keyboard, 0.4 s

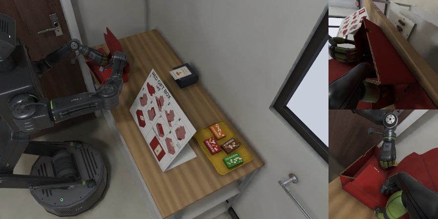R -245 1093 1115, 15 98 9, -54 0 84, 35, tips 15 17 125, 22 63 121, 4 71 123, -11 82 121, -27 79 109. L -341 1159 1276, 57 66 49, -64 -1 77, 0, tips 17 -41 124, 16 -54 125, 7 -45 62, -10 -43 56, -22 -42 51. Base. Camera 1188, 2 79 61, 100 -3 0

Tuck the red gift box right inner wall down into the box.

R> z23 index 1 10 0 middle -1 3 1 ring 0 3 0
